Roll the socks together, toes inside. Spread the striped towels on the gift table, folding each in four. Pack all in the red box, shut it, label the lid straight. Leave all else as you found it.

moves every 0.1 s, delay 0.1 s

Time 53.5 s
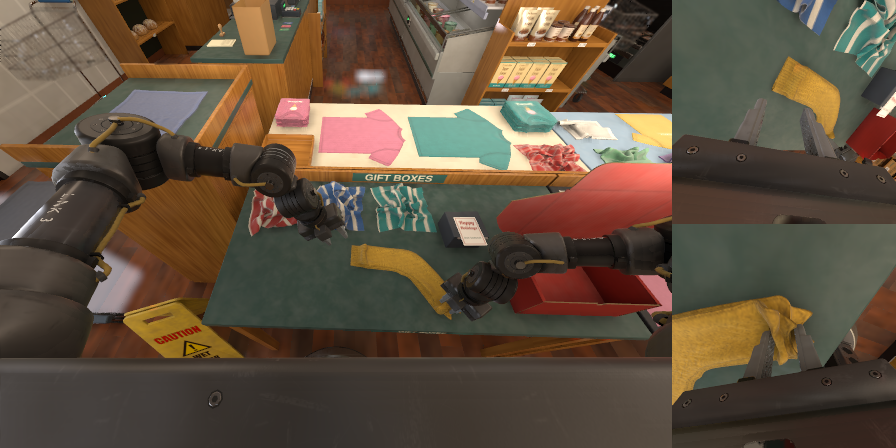C555 R583676294498600504552505415027e639575286 L500642332541591509589458519044e413560324 E500554

hold
R500501499499500500497
hold
R501501500500500500497
hold
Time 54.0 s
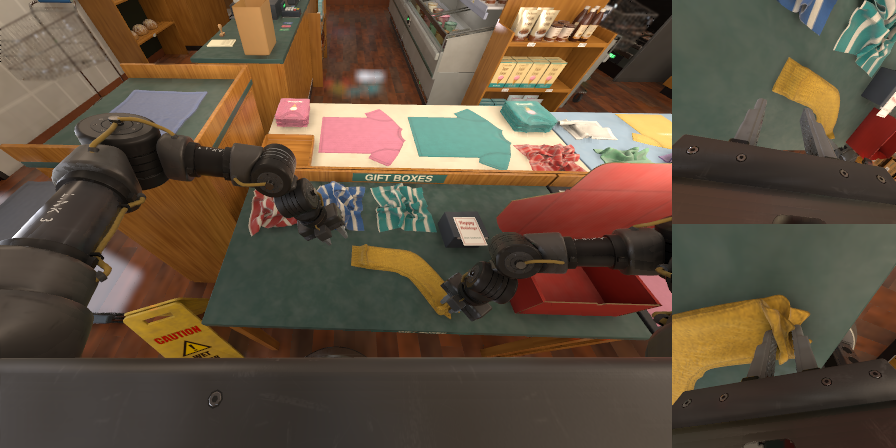C555 R583676294497600504552505415018e639575286 L500642332541591509589458519044e413560324 E500554

R501501500500500500497
hold
R500501500499500500497
hold
R500501500500500500497
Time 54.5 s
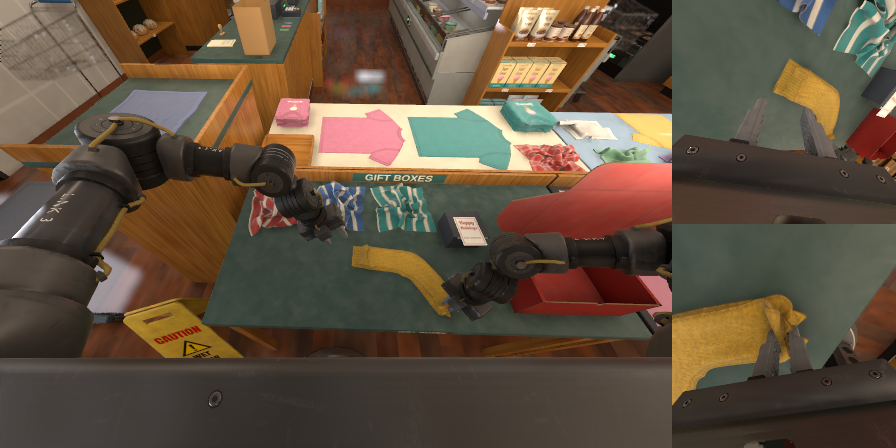C555 R583676294497600504552505415013e639575286 L500642332541591509589458519044e413560324 E500554

hold
R501501499500500499497
hold
hold
R500501500
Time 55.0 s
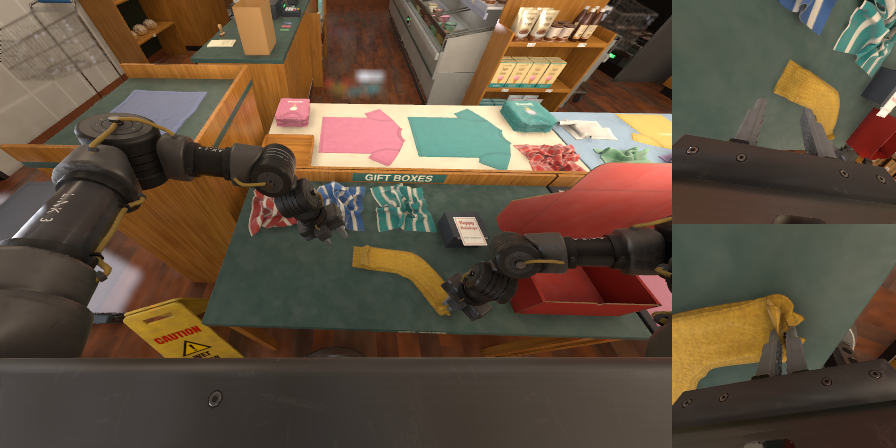C555 R584676294498600504552505415007e639575286 L500642332541591509589458519044e413560324 E500554

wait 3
R499498500497500499497
R499494500494500497500
R499490501491500495500
R499488503489500493500
R498488504488500492500
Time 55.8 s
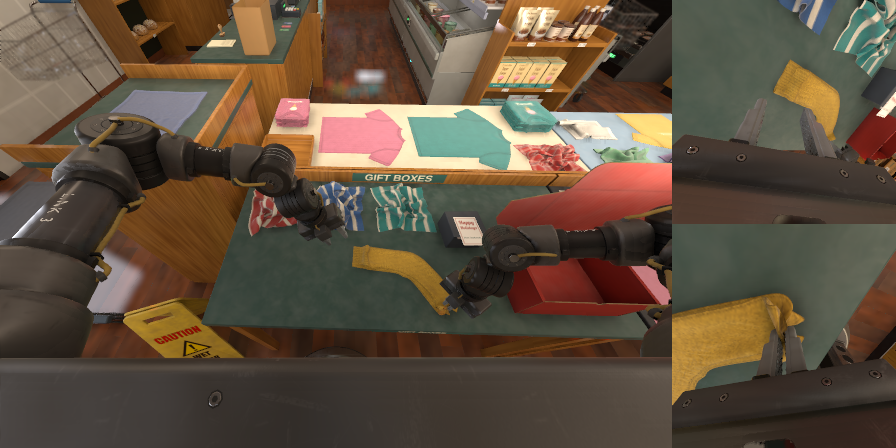C555 R583675294500600499552499415006e635573291 L500642332541591509589458519044e413560324 E500554

R497489504487500492500
R497490504487500492500e468491531
R496491506487500492500e467488531
R496491508487500492500e464488530
R494492509487500492500e464491527
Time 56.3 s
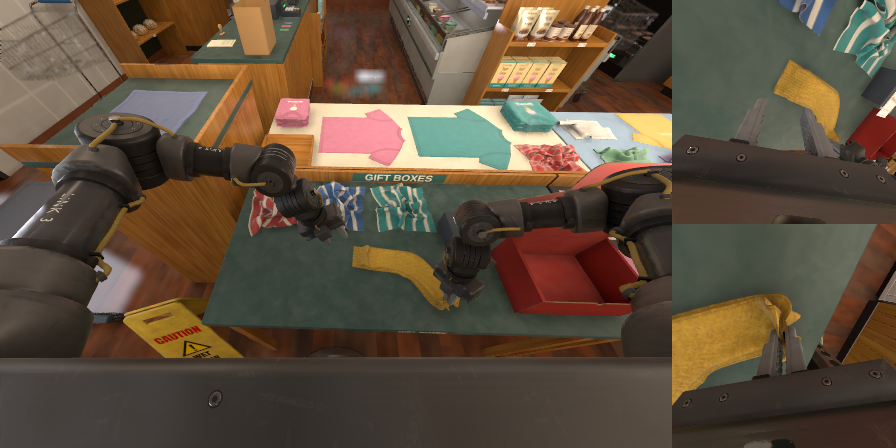C555 R582669296514596476550473418006e621569306 L500642332541591509589458519044e413560324 E500554

R494494509487500492500e461492526
R494495509487500492500e458493525
R495497510487500492500e456493523
R494499510487500492500e454497520
R494502510487500492500e454505516
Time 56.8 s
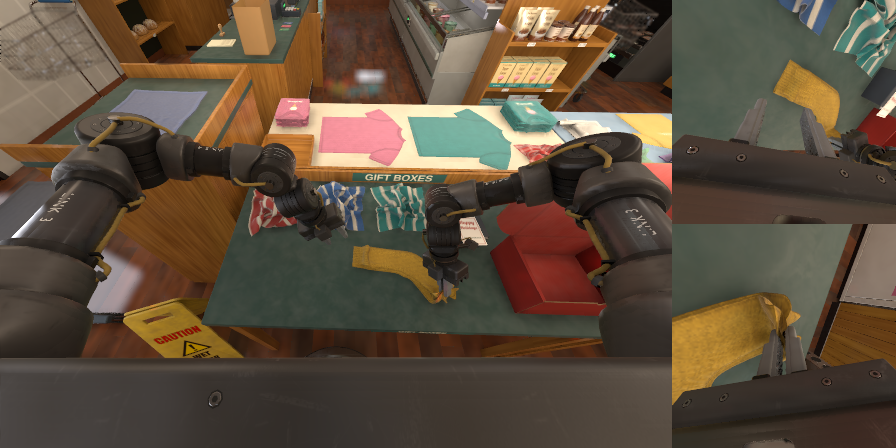C555 R579666300526586456545449427006e603564318 L500642332541591509589458519044e413560324 E500554

R494503510487500492500e453512513
R494505509488500492500e450514511
R494506509488499492500e446516508
R495509508488499492500e446523502
R496511506489500493500e450529497
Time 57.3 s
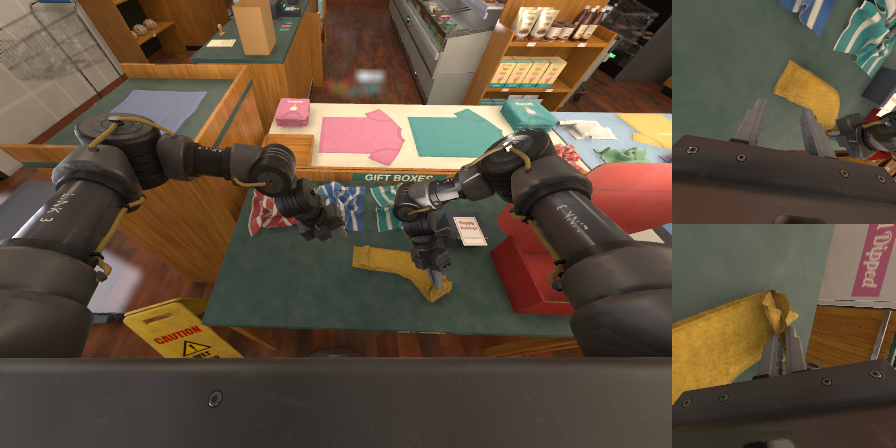C555 R576668305537570439537429440006e578569324 L500642332541591509589458519044e413560324 E500554

R497510504492500495500e462527494
R498508502495500497500e476521493
hold
hold
hold
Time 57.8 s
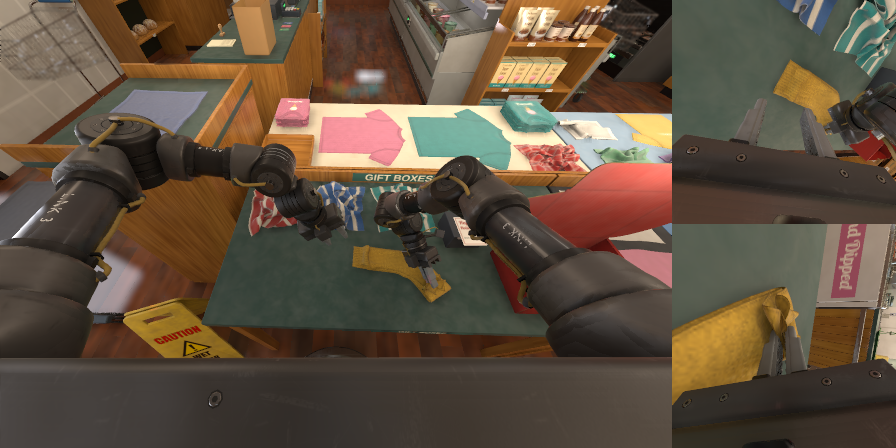C555 R575672307541559431531420449006e562581323 L500642332541591509589458519044e413560324 E500554

hold
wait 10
R499498501500500500518
R498495503
R496493508501500500500
R494493511503500501500
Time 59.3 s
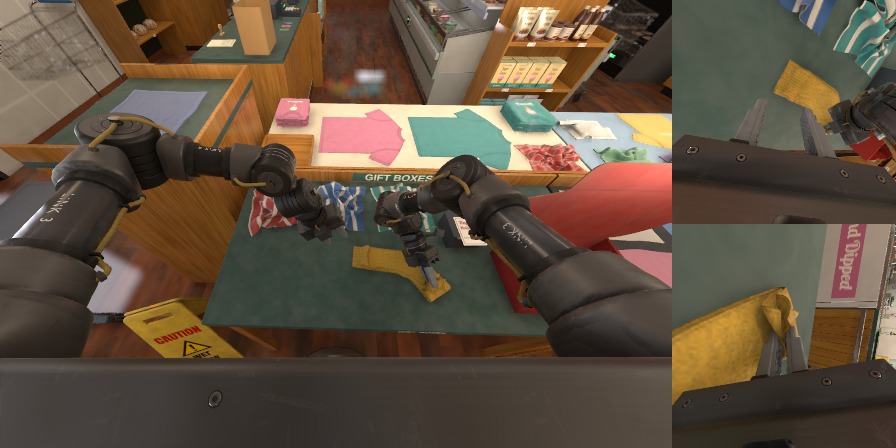C555 R574671308541560431531420449015e562580323 L500642332541591509589458519044e413560324 E500554

R493492513505500503500e505480504
R493490512507500504500e511474507
R494489510508500505500e517471507
R495490507508500505500e523475504
R498491504510500507500
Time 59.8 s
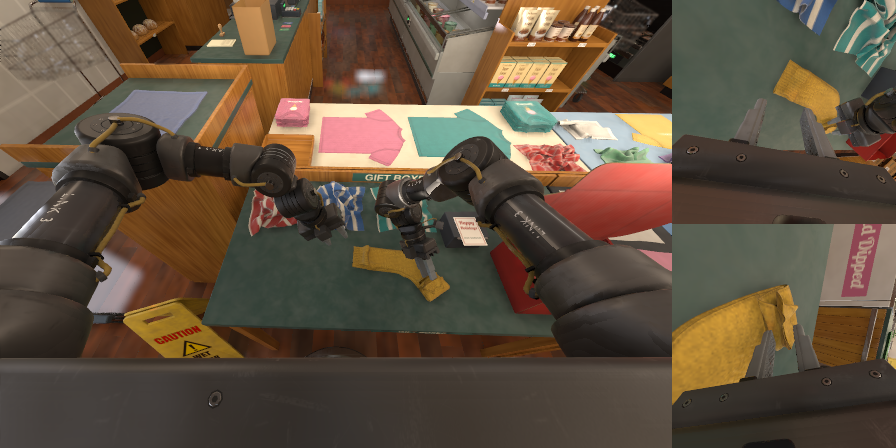C555 R571667313539567437535426443024e565571325 L500642332541591509589458519044e413560324 E500554

R499492502513500508500
R500492500514500509500
R501493498514500509500
R502493496514500509500e547484490
R503494494514501509500e547489488
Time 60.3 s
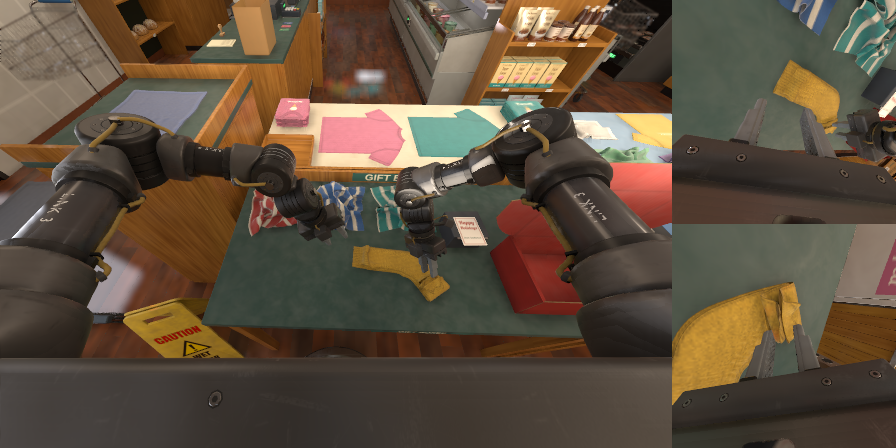C555 R571663314529583453544444429024e584559325 L500642332541591509589458519044e413560324 E500554

R504495494511501507500
R504496494508500505500
hold
R500499498501500501500
hold
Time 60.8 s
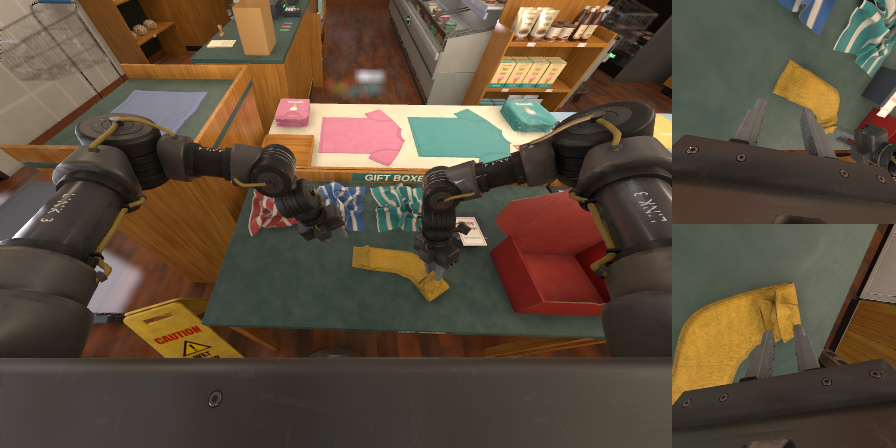C555 R572661312520593468549462421024e600555320 L500642332541591509589458519044e412560324 E500554

R500500500
hold
R502501498502500501525
R504501495505500503500
R506503492509500505500
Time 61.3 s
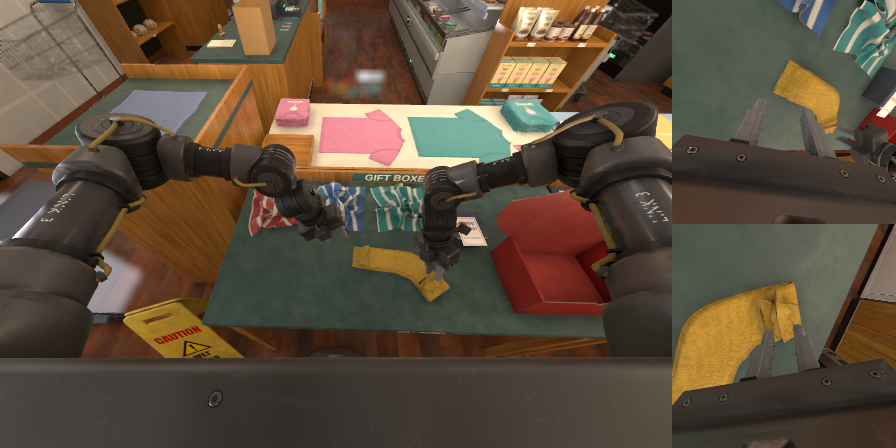C555 R572661312519593468548463421024e601555319 L500642332541591509589458519044e413560324 E500554

R507505491512500507500e537509480
R507508490514500509500e544517473
R507511491515500510500e546521468
R506513492515500509500e542520468
R504513494514500509500e535519468
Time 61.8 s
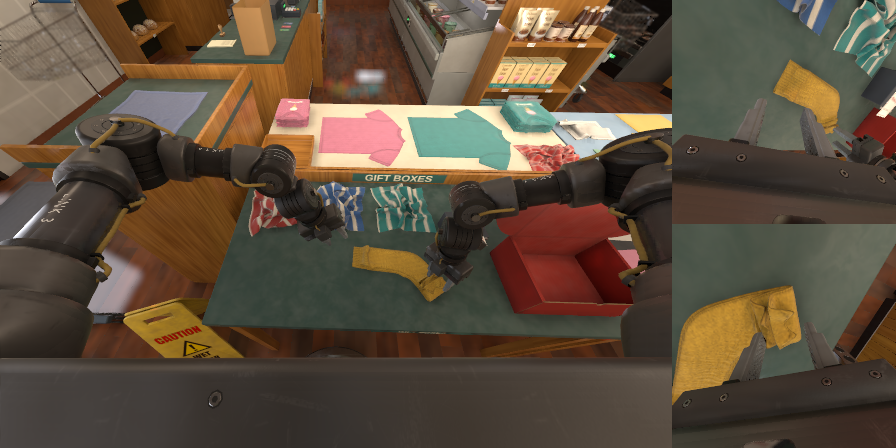C555 R575664308509598485551483416049e619560309 L500642332541591509589458519044e413561324 E500554

R502516496514500508500
R501521497513500508500
R501521497510500506500
R502517499506500504500
R501510500
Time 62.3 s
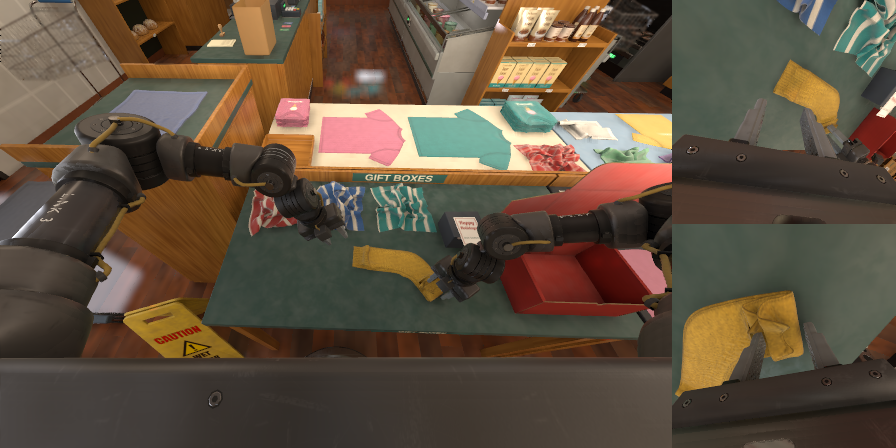C555 R577673305494599510552511415049e633569295 L500642332541591509589458519044e413560324 E500554

R500505500
R499502500
hold
hold
R500500500500500500497
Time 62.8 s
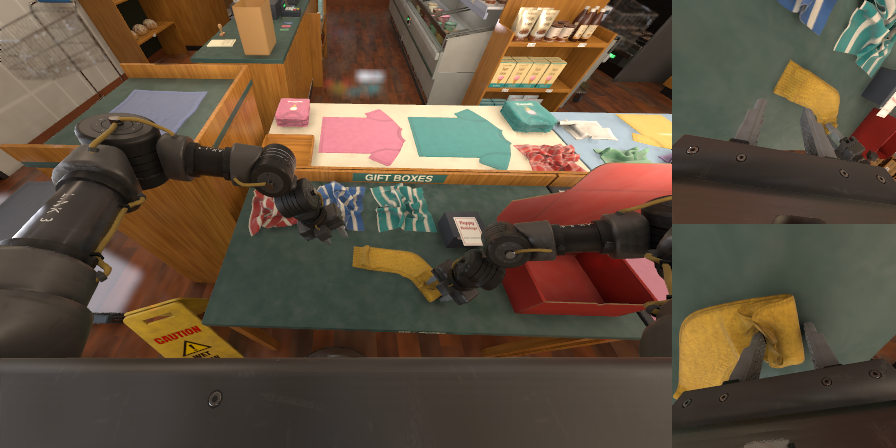C555 R577675305493599512552514416049e635571292 L500642332541591509589458519044e413560324 E500554

hold
hold
R500500500500500500497
hold
R500501499500500500497
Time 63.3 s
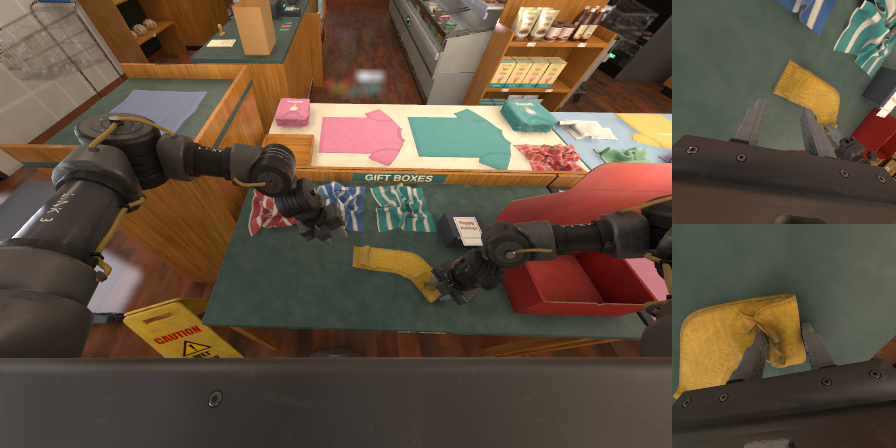C555 R577675306493599512552514416043e635571292 L500642332541591509589458519044e413560324 E500554

hold
R500500500500500500497
R500500500
R500500500500500500497
hold
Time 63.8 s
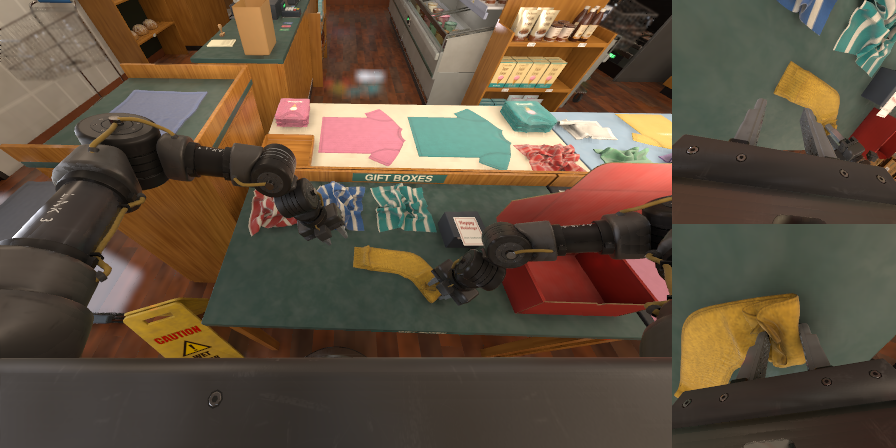C555 R577675306493599512552514416037e635571292 L500642332541591509589458519044e413560324 E500554

R500500500499500500497
hold
R500501500500500499497
hold
R500501499500500500497
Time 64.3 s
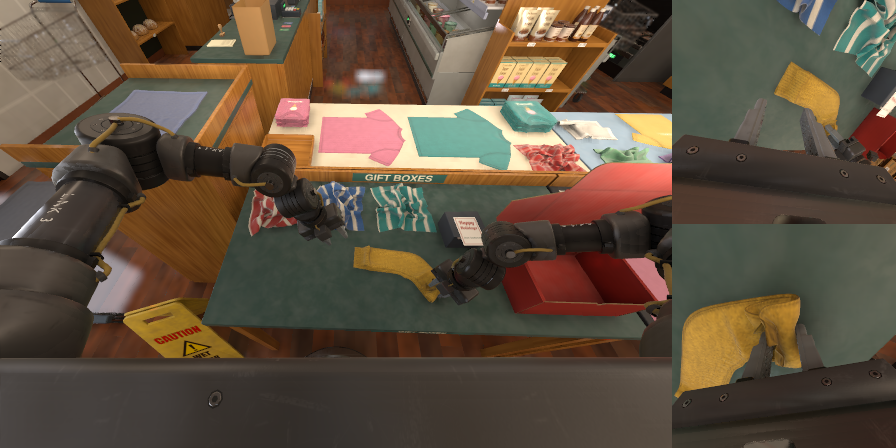C555 R577675306493599512552514416029e635571293 L500642332541591509589458519044e413560324 E500554

hold
R501501500500500500497
hold
R500500500500500500497
hold
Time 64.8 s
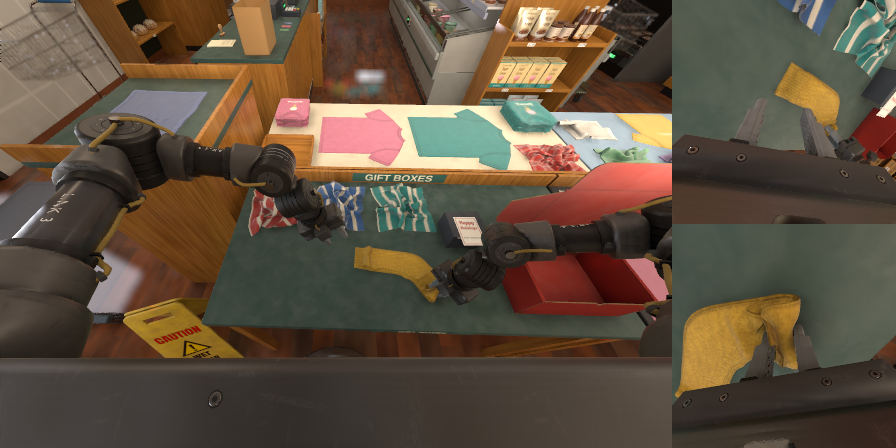C555 R577675306493599512552514416024e635572292 L500642332541591509589458519044e413560324 E500554

R500501500499500500497
hold
R500501500500500500497
hold
R501501499500500500497
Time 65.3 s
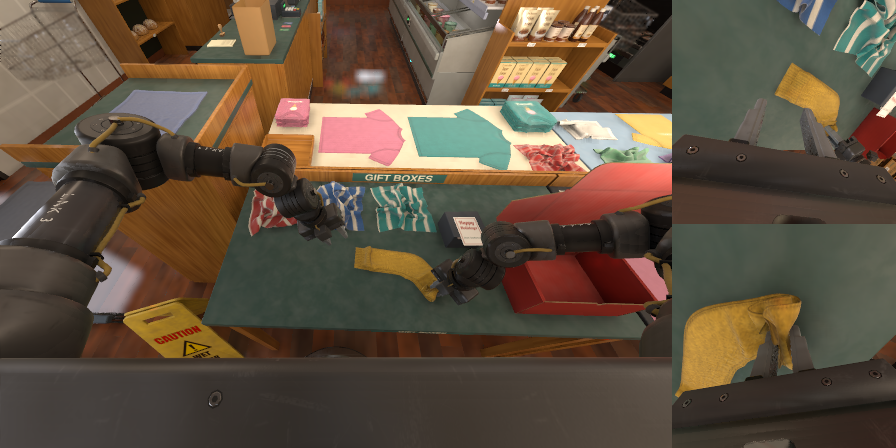C555 R577675306493599512552514416016e635571292 L500642332541591509589458519044e413560324 E500554

hold
R500501500500500500497
R500501500
R500501500500500499497
hold
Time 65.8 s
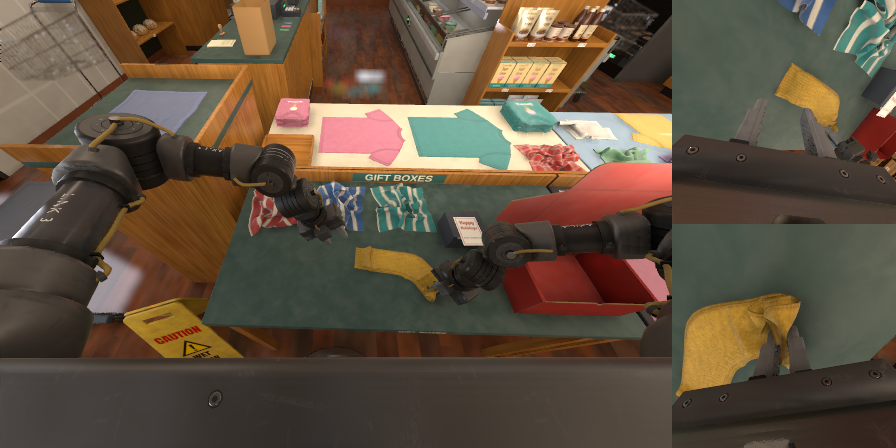C555 R577675306492599512552515416011e635572292 L500642332541591509589458519044e413560324 E500554

R500501500499500500500
hold
hold
hold
hold
R500499499497500498500
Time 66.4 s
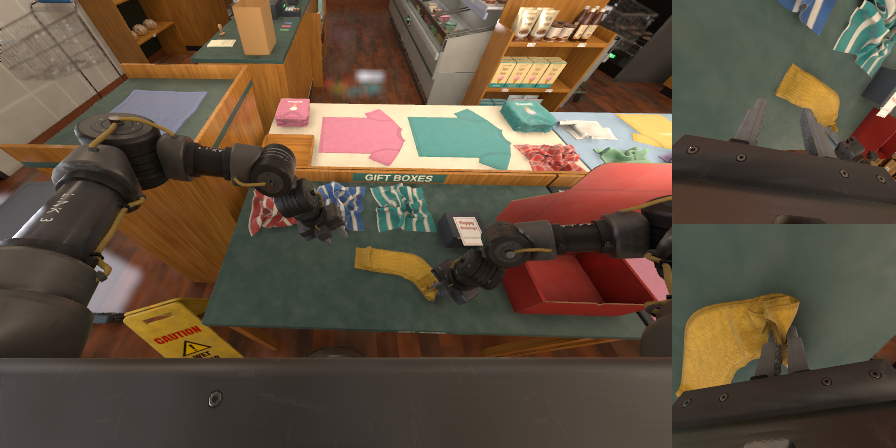C555 R577675306493599512552514416009e635571293 L500642332541591509589458519044e413560324 E500554

R500496500494500496500
R499493501490500494500
R499491502487500492500
R498490502485500491500
R498490503485500491500
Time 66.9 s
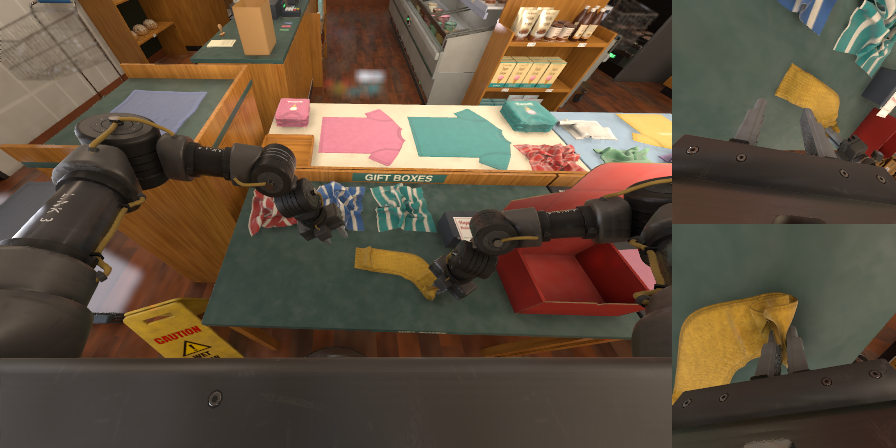C555 R577673306499600500552501415009e628569300 L500642332541591509589458519044e413560324 E500554

R498490504486500491500
R498490504486500491500e465491526
R497491505486500491500
R496492506486500491500
R496494506486500491500
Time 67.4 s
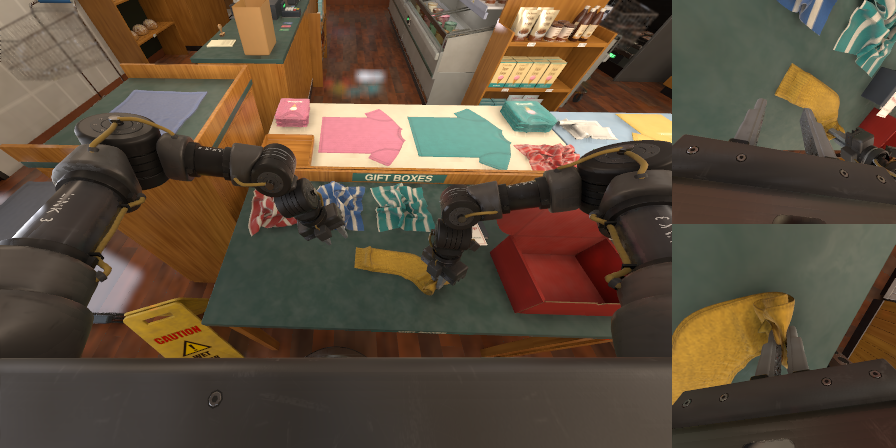C555 R576668308514596476550472418009e612564313 L500642332541591509589458519044e413560324 E500554

R496495506485500491500e459499519
R496498506485500491500e453498519
R495500508486500491500e450502517
R496502507486500491500e448507514
R496504507486500491500e444512511
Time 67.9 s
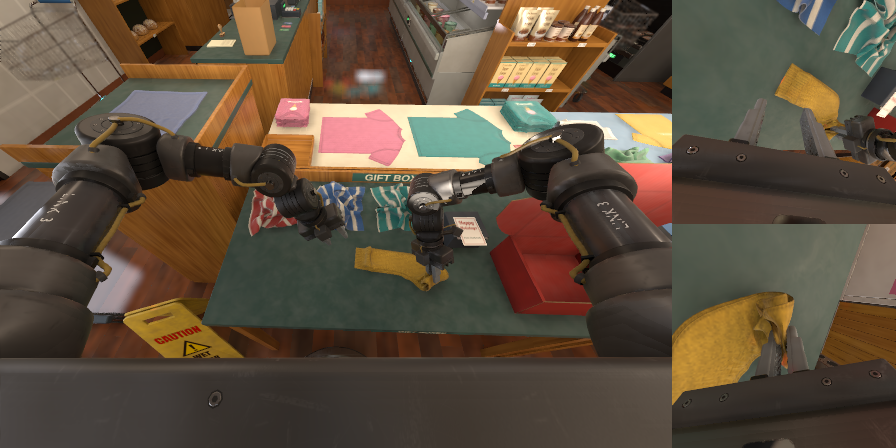C555 R574666311528584454544446428009e591564322 L500642332541591509589458519044e413560324 E500554

R496506507486500491500e441519506
R496507507487500492500e440525502
R496507506490499494500e451527496
R497506504493499495500e463526493
R498504501
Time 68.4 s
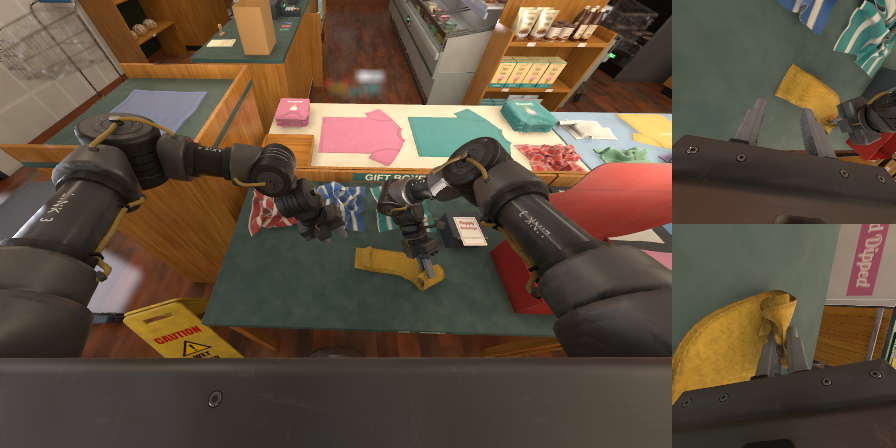C555 R572669314538567436535426443009e564574324 L500642332541591509589458519044e413560324 E500554

hold
hold
hold
hold
hold
